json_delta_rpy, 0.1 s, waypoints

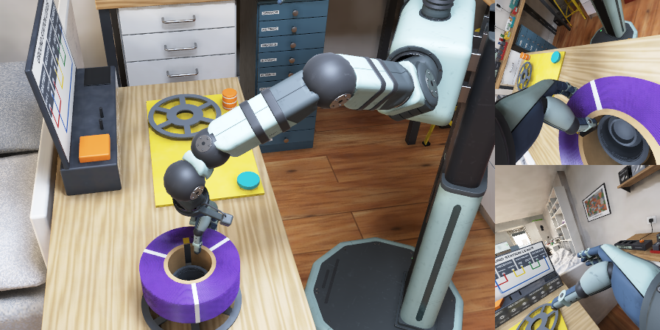R 492 -181 289, 52 81 -28, 86 -47 21, 81, tips 13 -10 103, 18 89 104, 3 90 105, -11 90 102. L 393 562 107, 4 28 -96, 0 96 28, 47, tips 15 -11 105, 21 -71 105, 6 -70 105, -9 -36 46. Base. Camera 74 1264 974, 23 -72 -66, -95 -32 1

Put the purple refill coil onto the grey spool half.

{"right": {"position": {"x": -0.3, "y": -0.9, "z": 0.0}, "rotation": {"roll": 0.1, "pitch": -0.1, "yaw": 0.0}}, "left": {"position": {"x": 0.6, "y": 0.2, "z": -22.0}, "rotation": {"roll": 1.1, "pitch": 0.2, "yaw": 0.0}, "grip": 0.39, "thumb": {"thumb_x": 2.0, "thumb_y": -42.2, "thumb_z": -16.2}, "index": {"index_x": -2.6, "index_y": 24.2, "index_z": -4.7}, "middle": {"middle_x": -1.6, "middle_y": 24.1, "middle_z": -7.3}, "ring": {"ring_x": 0.0, "ring_y": 0.4, "ring_z": 0.3}}, "base": {"forward": 0.3, "left": 0.1, "turn_left": 0.0}}
